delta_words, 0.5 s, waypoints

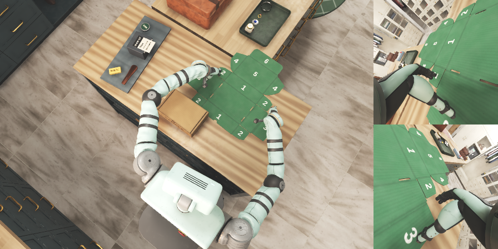R 392 1400 435, 7 99 -10, 37 6 93, 81, tips 12 -9 103, 18 88 104, 4 88 106. L 88 1391 676, -8 100 5, -88 -5 -47, 81, tips 13 9 104, 18 -85 106, 3 -89 106. Base. Camera 1444, -4 96 28, 100 4 0

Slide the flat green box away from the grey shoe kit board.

R left 2 down 30 away 2 tipaway 0t500500500m500500500 L left 27 down 37 away 45 tipaway 1 ccw 3 tipleft 1t501500500i500497499m501501500
